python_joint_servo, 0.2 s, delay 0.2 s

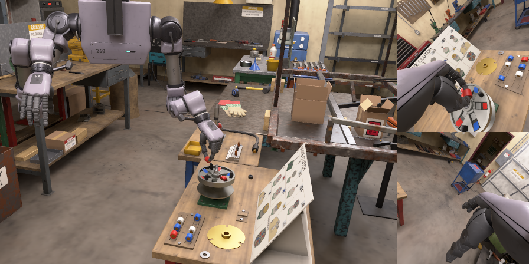R joints 24 17 127 -163 112 -169, 476 -198 399, 0 0 -100, 100 0 0, 96, tips 15 -12 123, 26 105 124, 5 106 125, -16 106 122, -40 102 103. L joints -10 6 120 -17 -81 39, 397 356 205, 1 0 -100, -79 -62 0, 5, tips 14 -32 124, 21 -59 126, 5 -45 63, -12 -42 56, -28 -40 51. Torso joints 619. Base. Camera 1601 122 778, -92 14 -36, 14 99 4
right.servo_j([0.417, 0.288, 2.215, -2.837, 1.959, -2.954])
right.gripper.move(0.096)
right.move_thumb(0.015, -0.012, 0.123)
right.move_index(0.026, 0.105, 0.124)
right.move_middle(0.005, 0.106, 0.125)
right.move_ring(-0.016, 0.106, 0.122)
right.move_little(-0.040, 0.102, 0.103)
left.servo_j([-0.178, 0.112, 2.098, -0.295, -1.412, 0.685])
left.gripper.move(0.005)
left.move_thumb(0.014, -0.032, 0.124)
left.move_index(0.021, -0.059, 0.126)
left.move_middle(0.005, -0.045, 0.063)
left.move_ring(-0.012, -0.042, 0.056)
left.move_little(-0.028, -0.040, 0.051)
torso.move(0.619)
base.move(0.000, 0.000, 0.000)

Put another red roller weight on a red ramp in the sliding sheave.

right.servo_j([0.417, 0.288, 2.216, -2.838, 1.959, -2.956])
left.servo_j([-0.194, 0.170, 2.111, -0.442, -1.685, 1.149])
left.gripper.move(0.000)
left.move_thumb(0.016, -0.042, 0.121)
left.move_index(0.021, -0.049, 0.121)
left.move_ring(-0.011, -0.042, 0.057)
left.move_little(-0.027, -0.040, 0.051)
